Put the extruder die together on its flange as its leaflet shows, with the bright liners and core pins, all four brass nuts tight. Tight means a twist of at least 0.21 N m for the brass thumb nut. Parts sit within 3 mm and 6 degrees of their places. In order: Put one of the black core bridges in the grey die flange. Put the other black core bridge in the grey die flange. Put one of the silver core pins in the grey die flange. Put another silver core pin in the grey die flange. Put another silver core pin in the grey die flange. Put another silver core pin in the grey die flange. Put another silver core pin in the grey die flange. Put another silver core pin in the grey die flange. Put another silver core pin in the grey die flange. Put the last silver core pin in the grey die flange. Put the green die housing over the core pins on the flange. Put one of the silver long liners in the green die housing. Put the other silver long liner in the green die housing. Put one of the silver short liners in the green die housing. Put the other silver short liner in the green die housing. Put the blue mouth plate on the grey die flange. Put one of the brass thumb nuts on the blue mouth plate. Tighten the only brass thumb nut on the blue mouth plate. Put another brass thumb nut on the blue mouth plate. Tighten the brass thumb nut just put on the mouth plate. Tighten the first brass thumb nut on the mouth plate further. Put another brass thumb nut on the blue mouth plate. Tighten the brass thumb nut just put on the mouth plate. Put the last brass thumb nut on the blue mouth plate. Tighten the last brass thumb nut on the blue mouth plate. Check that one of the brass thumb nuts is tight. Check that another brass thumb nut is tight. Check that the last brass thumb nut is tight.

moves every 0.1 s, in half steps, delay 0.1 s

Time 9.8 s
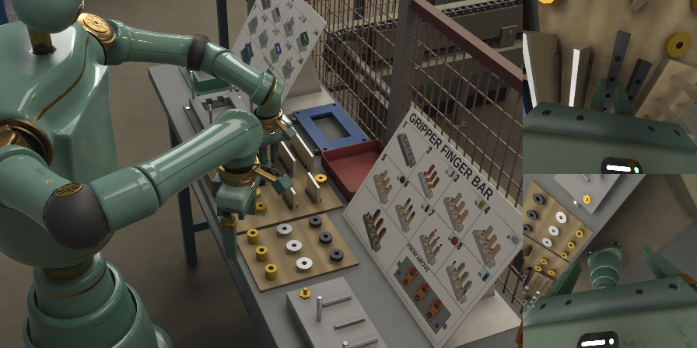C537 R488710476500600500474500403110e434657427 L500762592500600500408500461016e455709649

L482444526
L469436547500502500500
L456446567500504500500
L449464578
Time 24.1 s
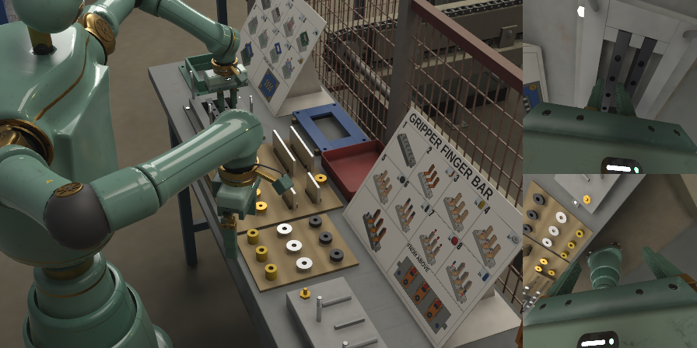C537 R488710476500600500474500403110e434657427 L472758652500600500406500467022e411680683

L507414480500500500508
L515412457
L522424435
L523446416
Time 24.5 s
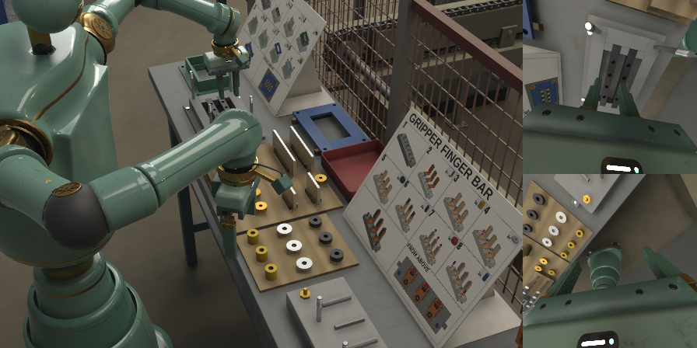C537 R488710476500600500474500403110e434657427 L475740646500600500406500466030e411679683

L517466401
L507484392
L493496391
L479502392
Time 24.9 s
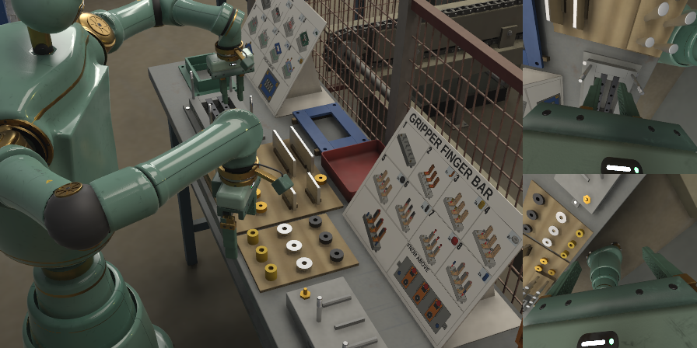C537 R488710476500600500474500403110e434657428 L478734625500600500406500466030e426691678

L469506400
L471514427
L478520455
L488518481
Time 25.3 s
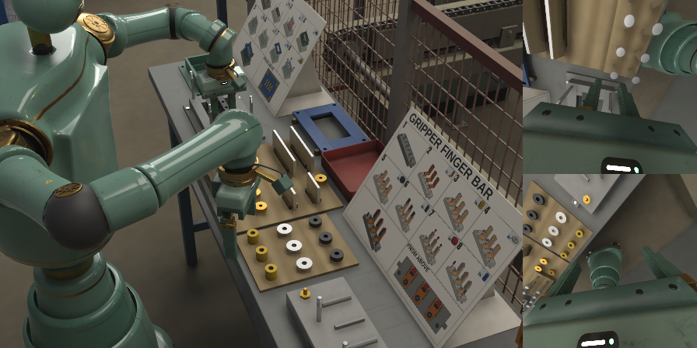C537 R488710476500600500474500403110e434657428 L473736608500600500406500467030e439696670

L496512495
hold
L500500500
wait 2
L502520499
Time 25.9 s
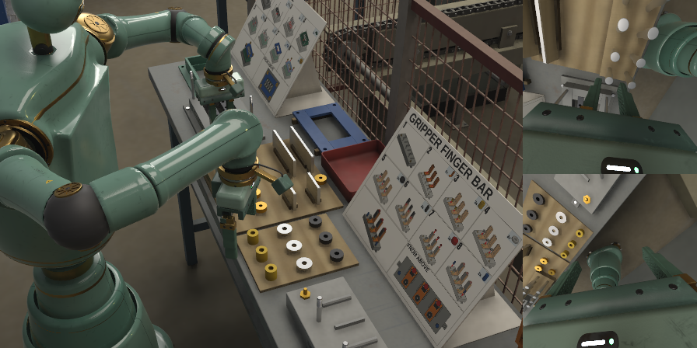C537 R488710476500600500474500403110e434657427 L472739605500600500406500467030e440698669

L505540496
L503542497
L500530500
L498516501
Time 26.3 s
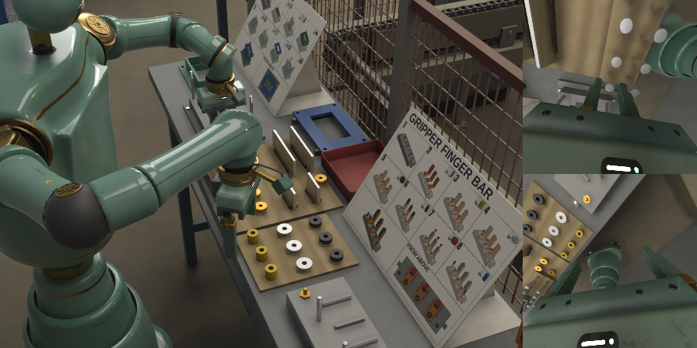C537 R488710476500600500474500403110e434657427 L473745605500600500406500467030e439702668

hold
hold
L500498500502500499470
hold
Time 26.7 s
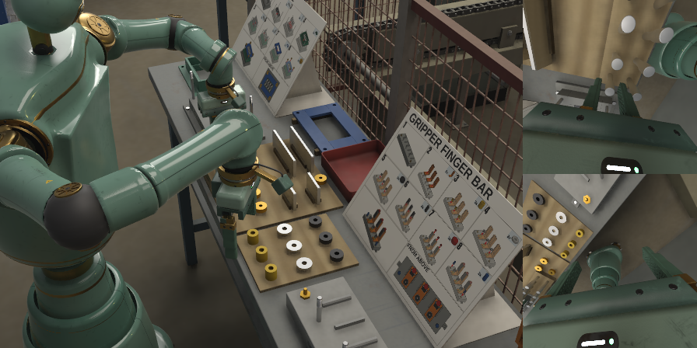C537 R488710476500600500474500403110e434657427 L473747605500600500406500467030e438703668

L500500500500500500500
hold
L498498501
L498484501
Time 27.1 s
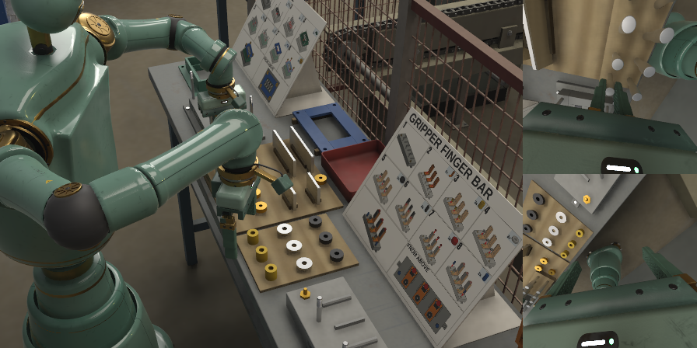C537 R488710476500600500474500403110e434657427 L473747605500600500406500467015e439703668

L498466501e507486502
L497440508e507470506
L495426521
L494436550
